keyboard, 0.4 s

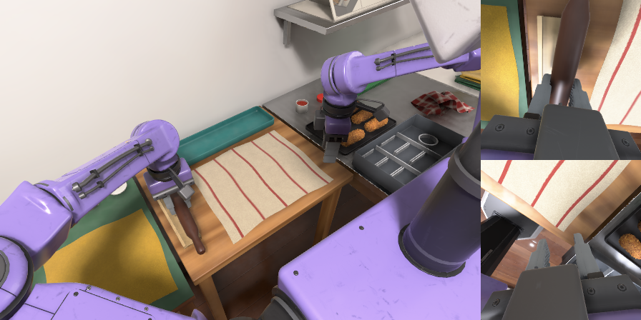R 187 490 503, 0 100 0, 15 0 99, 39. L -191 546 401, 0 100 0, 88 0 47, 30. Base. Camera 1399, -5 71 70, 100 7 0

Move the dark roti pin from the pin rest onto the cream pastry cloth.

R> f11 q9 x4 L> d41 r6 w23 e17 x29
